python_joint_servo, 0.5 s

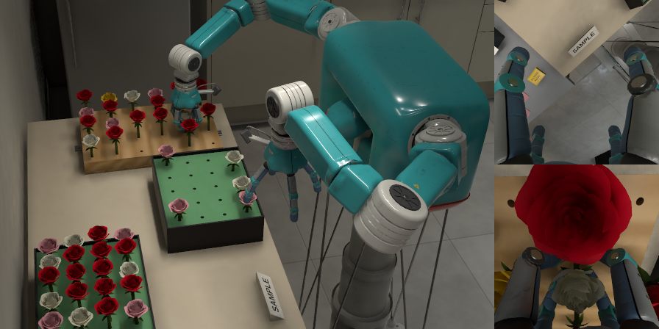R joints 44 79 -61 100 82 -70 -10, 411 -447 26, 0 1 -100, 74 67 1, 25, tips 0 -19 123, 19 0 123, 0 19 123, -19 0 123. L joints 86 68 -55 123 -69 101 -13, 349 227 305, 0 0 -100, 0 -100 0, 126, tips 0 73 123, 73 0 123, 0 -73 123, -73 0 123. Torso joints 511. Base. Camera 752 1315 1259, -23 -76 -61, -96 26 3
right.servo_j([0.761, 1.374, -1.069, 1.750, 1.431, -1.229, -0.183])
right.gripper.move(0.025)
right.move_thumb(0.000, -0.019, 0.123)
right.move_index(0.019, 0.000, 0.123)
right.move_middle(0.000, 0.019, 0.123)
right.move_ring(-0.019, 0.000, 0.123)
left.servo_j([1.506, 1.193, -0.957, 2.146, -1.207, 1.766, -0.233])
left.gripper.move(0.126)
left.move_thumb(0.000, 0.073, 0.123)
left.move_index(0.073, 0.000, 0.123)
left.move_middle(0.000, -0.073, 0.123)
left.move_ring(-0.073, 0.000, 0.123)
torso.move(0.511)
base.move(0.000, 0.000, 0.000)

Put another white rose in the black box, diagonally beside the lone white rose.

right.servo_j([0.757, 1.366, -1.071, 1.742, 1.425, -1.223, -0.183])
right.gripper.move(0.007)
right.move_thumb(0.000, -0.010, 0.123)
right.move_index(0.010, 0.000, 0.123)
right.move_middle(0.000, 0.009, 0.124)
right.move_ring(-0.010, 0.000, 0.123)
